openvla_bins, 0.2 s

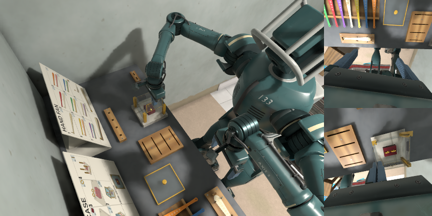R -36 -28 1053, -3 59 81, -50 -71 50, 2. L 203 173 748, -4 59 81, -32 -77 55, 110. Base. Camera 1768, 4 -59 -81

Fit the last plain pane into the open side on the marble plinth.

127 136 139 128 128 128 0 128 128 128 128 128 128 255 128 128 128
